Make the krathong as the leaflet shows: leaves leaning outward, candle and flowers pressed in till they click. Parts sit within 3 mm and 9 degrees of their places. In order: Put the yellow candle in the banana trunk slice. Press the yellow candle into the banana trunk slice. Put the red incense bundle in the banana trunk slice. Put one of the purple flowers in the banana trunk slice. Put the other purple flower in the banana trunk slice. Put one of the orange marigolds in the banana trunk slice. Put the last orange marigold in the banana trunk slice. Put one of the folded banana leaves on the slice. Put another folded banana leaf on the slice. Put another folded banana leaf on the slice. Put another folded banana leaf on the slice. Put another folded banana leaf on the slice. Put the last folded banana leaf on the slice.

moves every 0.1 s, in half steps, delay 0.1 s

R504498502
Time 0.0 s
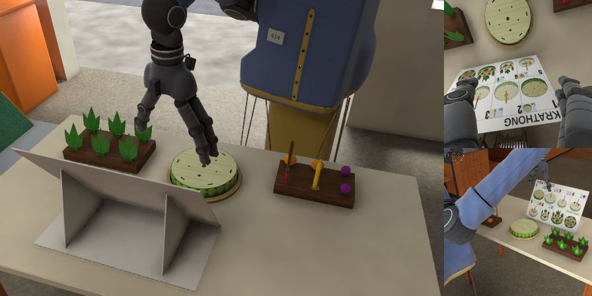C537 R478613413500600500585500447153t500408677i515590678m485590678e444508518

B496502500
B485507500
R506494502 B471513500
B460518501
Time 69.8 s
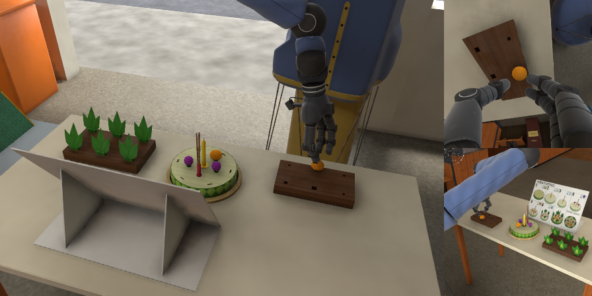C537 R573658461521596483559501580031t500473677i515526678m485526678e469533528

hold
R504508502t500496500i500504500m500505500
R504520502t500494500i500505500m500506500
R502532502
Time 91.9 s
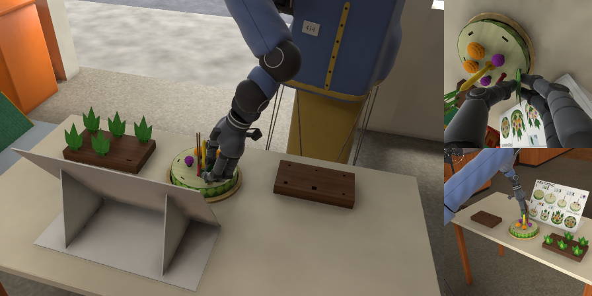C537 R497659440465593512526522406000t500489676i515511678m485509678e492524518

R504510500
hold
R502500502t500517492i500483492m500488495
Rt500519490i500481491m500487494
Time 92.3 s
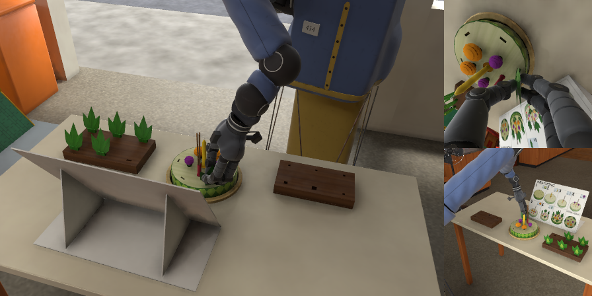C537 R497661440465593512526522406000t500489676i515511678m485509678e491525517

Rt500516492i500485493m500489495
Rt500505498i500495498m500496499
R502498502t500499500i500501500m500501500
Rt500498500i500502500m500502500
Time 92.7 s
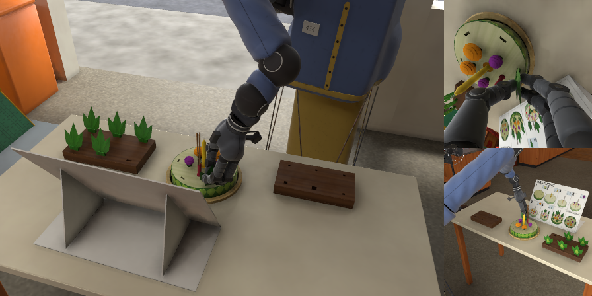C537 R497661440465593512526522406000t500488676i515512678m485510678e491525517

R504498502t500497500i500503500m500504500
Rt500496500i500504500m500504500
Rt500495500i500504500m500505500
Rt500497500
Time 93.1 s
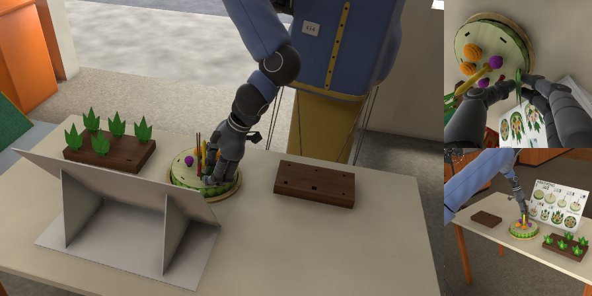C537 R497661440465593512526522406007t500485676i515515678m485513678e491525517

Ri500501500
R502494500
R502484496
R504468492e516488498
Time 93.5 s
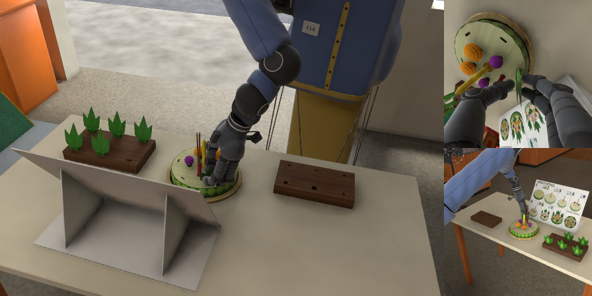C537 R497661440465593512526522406013t500482676i515517678m485516678e491525517

R508450488e522478500
R510434484e524474503
R508422480e526472505
R502416482e526468507
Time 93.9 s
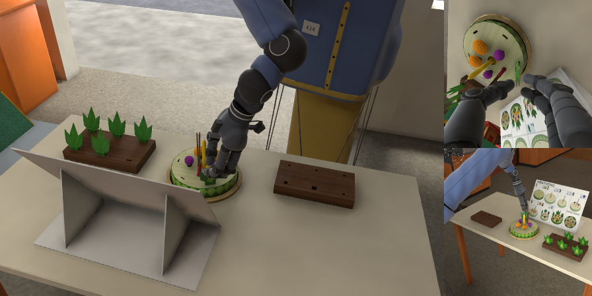C537 R498650437465593512526522406013t500482676i515517678m485517678e495520518

R488414492e516466516
R474424505e502468522
R457446525
R441466541498502500500
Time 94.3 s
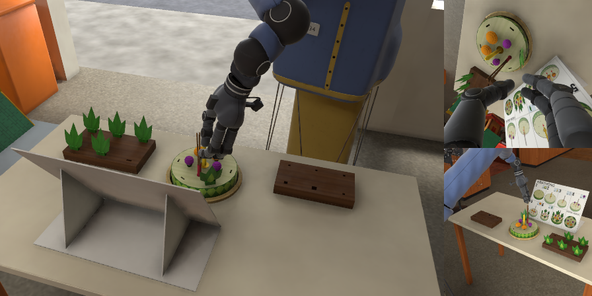C537 R494633436465593512526522406013t500482676i515517678m485517678e498511523

R429492556492510498500e423490560
R423504566482516496500e400496578
R423512570478520496500e388504592
R426514574476522497500e386510598
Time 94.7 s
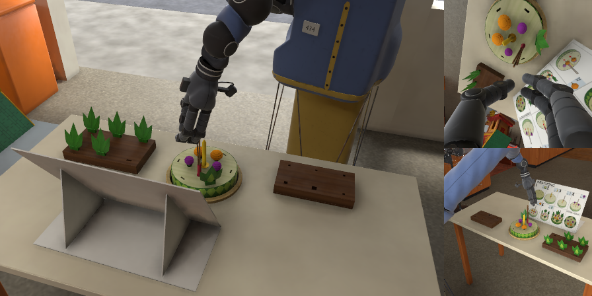C537 R478632448467594506519513403013t500482676i515517678m485517678e482507538

R432516573476522497500e394514602
R438514579474524497500e402516608
R446516585474522499500e410518614
R452514591474522501500e416522616
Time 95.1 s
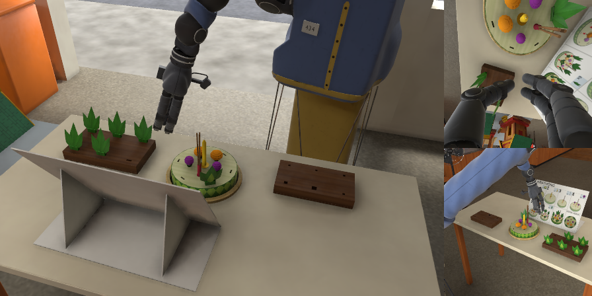C537 R463636465469595493502493400013t500482676i515517678m485517678e460509561

R456516595476522501500e422526616
R458516595476522501500e430528616
R458520595476522503500e438532613
R462520589476522505500e444542605
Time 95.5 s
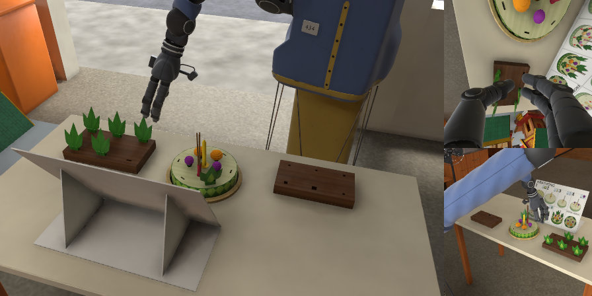C537 R453640485466592480486475404013t500482676i515517678m485517678e444513587

R466524577480520504500e438568591
R473526559486514504500e437588569
R483526534492510504500e451578541
R492522516496506502500e470552519
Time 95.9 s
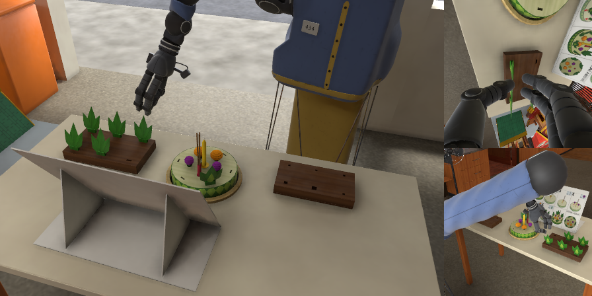C537 R446646499461588472476461411013t500482676i515517678m485517678e432526607

Re486526506
R502500502
hold
hold
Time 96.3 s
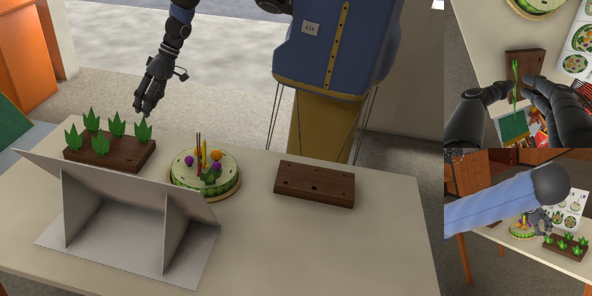C537 R445648500460587472474460412013t500482676i515517678m485517678e428532609

R498504500t500496500i500503500m500503500
R494510498
R492518494m500503500
R494526492
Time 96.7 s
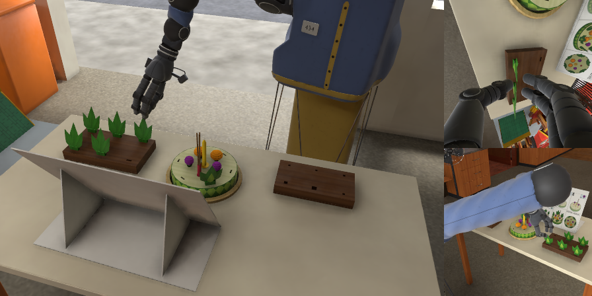C537 R443650500460587472474460412018t500479676i515519678m485519678e428533609

R496536490498498500500
R500540490e484542490
R500538490e480552490
R500530490e486544488
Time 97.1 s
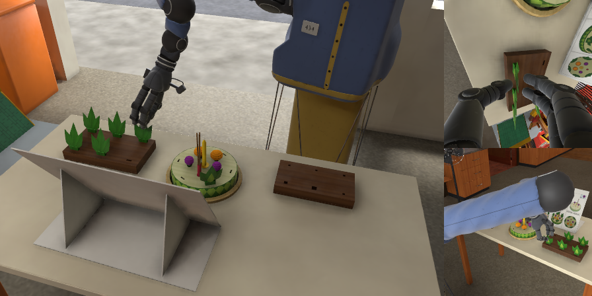C537 R442658498460587472475460412019t500478676i515520678m485520678e426538606

R500524494e490532494
R502514496
R502506498
hold
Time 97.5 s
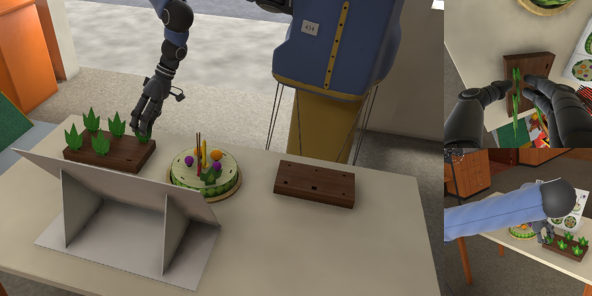C537 R441663496460587472475460412020t500478676i515520678m485520678e424544604

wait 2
Rt500504500i500495500m500495500
hold
Rt500504500i500495500
Rt500504500i500494500m500495500
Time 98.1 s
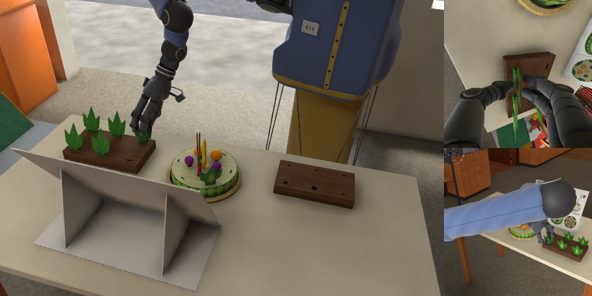C537 R441664496460587471475460412014t500481676i515517678m485517678e424545604

Rt500504500i500494500m500495500
Rt500504500i500494500m500495500
Rt500501500i500494499m500495500
Rt500504498i500496498m500497498
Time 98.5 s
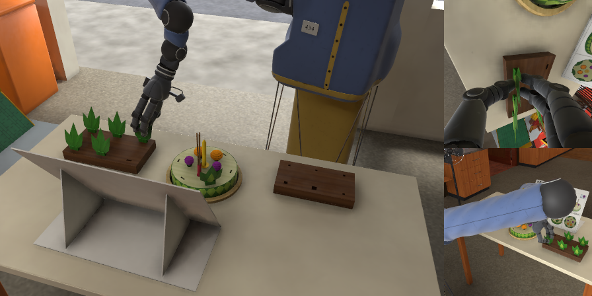C537 R441663496460587471475460412006t500484676i515512679m485513678e424545604

Rt500513494i500490495m500491495
Rt500522489i500484492m500485492
R504494502t500523489i500483492m500484493
R504486502
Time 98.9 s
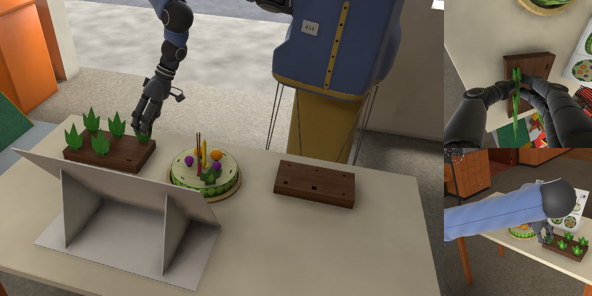C537 R441664496460587471475460412002t500486676i515510678m485510677e424545604

R502476500i500482491
R502468500
R502466500
R504468500
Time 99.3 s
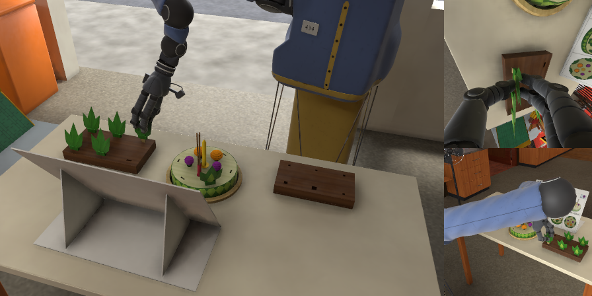C537 R441660496460587471475459412001t500486676i515510678m485510677e424543605

R504476500
R502488500
hold
hold
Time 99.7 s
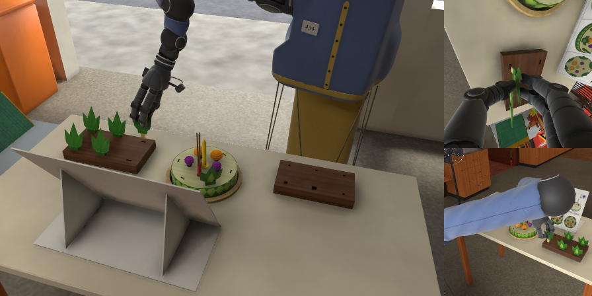C537 R442655496460587471475460412001t500486676i515510678m485510677e424541606

hold
R508486494500488500500e498500514
R512478488500476500500
R514478486500468500500
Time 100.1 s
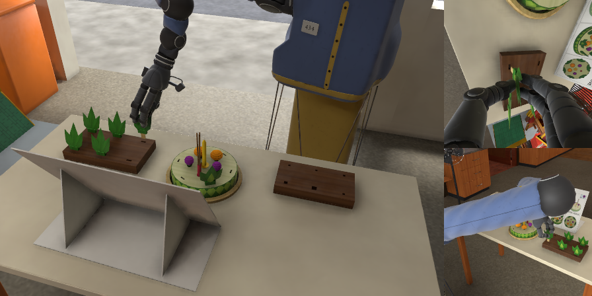C537 R442654495462587469480460411001t500486676i515510678m485510677e424541607

R516486482500466500500
R516490478498464500500e483540540
R518492478498462500500e479556540
R518492480498462500500e481550540
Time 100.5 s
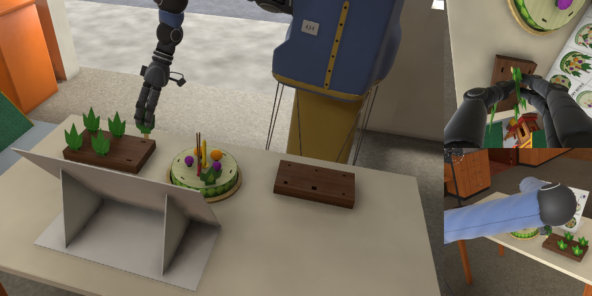C537 R445652490471587461503460408001t500486676i515510678m485510677e422545614

R516494478498462500500
R518494478500462500500
R518494478500462498500
R518494478498464498500
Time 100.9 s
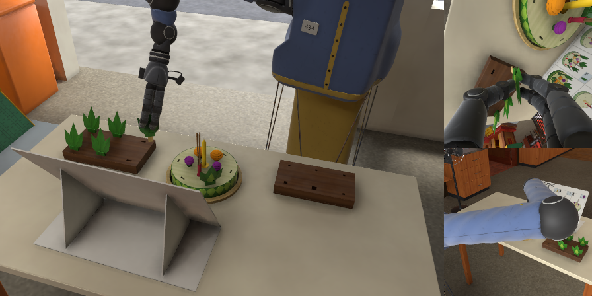C537 R449651485482587455529461413001t500486676i515510678m485510677e420551619

R516496478498464498500
R516496478498462500500e496514512
R516496478498462500500e498510506
R518494478498462498500e498510502
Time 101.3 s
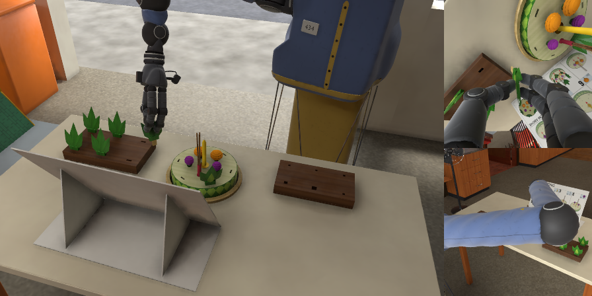C537 R451651481494587451549460422001t500486676i515510678m485510677e419554622

R517494476500464498500
R518496478500464500500
R517496476498462500500
R515496476498462500500
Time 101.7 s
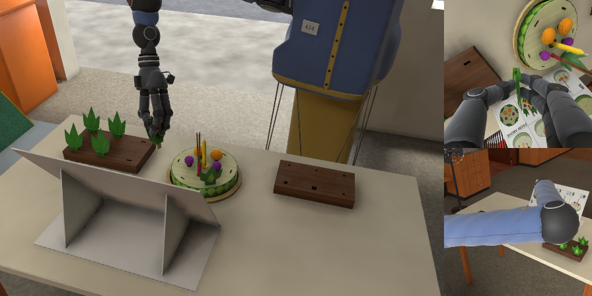C537 R455650476508587452568460439001t500486676i515510678m485510677e419555620

R517494476500462498500
R518496478500464498500e503496472
R517496476500464500500e505492466
R517494476500464500500e507492458
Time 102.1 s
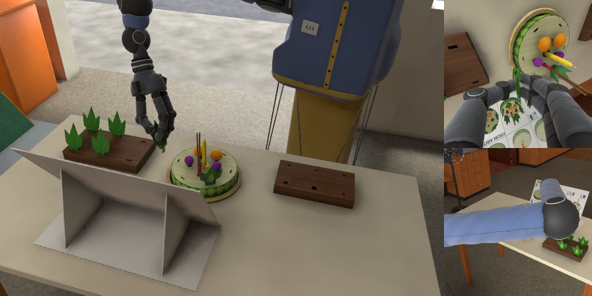C537 R459650470523587457583459463001t500486676i515510678m485510677e419555614

R517494476500464500500e507492456
R515496476500462500500e509492452
R515496476500462500500e511490448
R517496476500464500500e513490446
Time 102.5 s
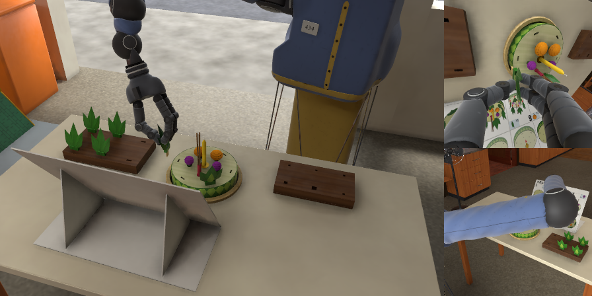C537 R462650465533587464590459484001t500486675i515510678m485510677e421552604

R519496476500464500500e517486440
R519496476500464500500
R517494474500462500500
R517496474500462500500
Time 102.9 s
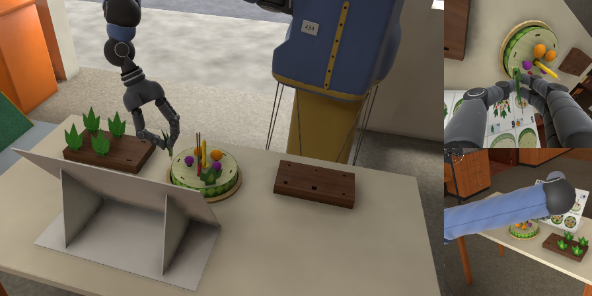C537 R466649459543587476590459512001t500486675i515510678m485510677e425548592

R519498476500464500500
R519496476500464500500
R517496476500464502500
R519496474500464502500
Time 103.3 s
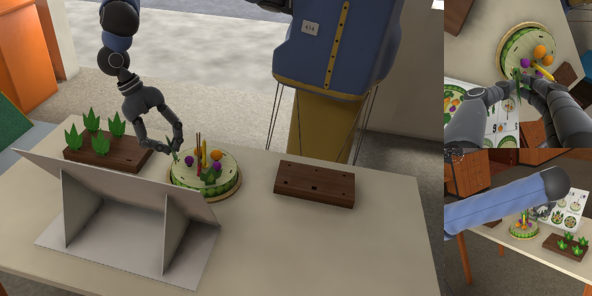C537 R469649454548587488583459536001t500486675i515510678m485510677e431544577

R519500474500462502500e544494415
R519502474500462500500e548498413
R519506476502466500500e550500415
R518510480500476502500e537508433
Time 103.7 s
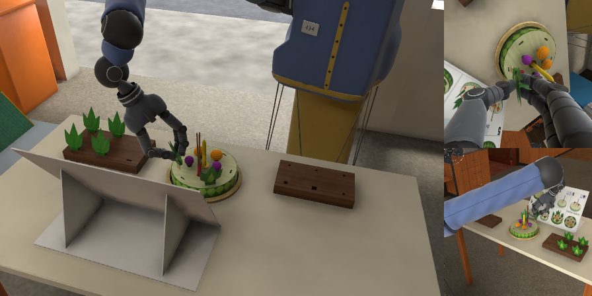C537 R473650448550587502570459558001t500486675i515510678m485510677e440541561

R514514488500486502500e519518458
R506508498
hold
hold
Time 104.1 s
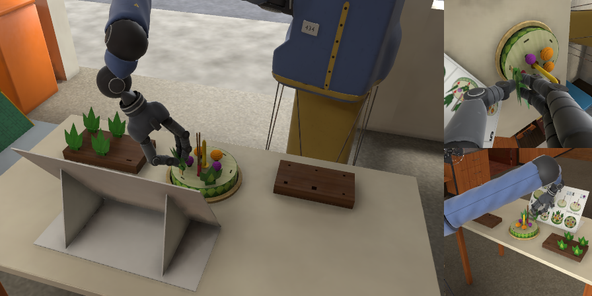C537 R474653446549587507565459564001t500486675i515510678m485510677e444542552

hold
hold
R504502496500498498500
R506508494502498498500
